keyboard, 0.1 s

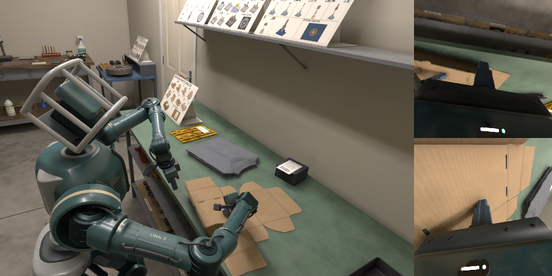R 110 765 838, -26 76 60, -32 -65 69, 0. L -108 690 899, 24 97 10, -41 1 91, 0. Base. Camera 781, 2 45 89, 100 -4 0

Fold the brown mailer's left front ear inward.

L> d10 f19 w8 e1
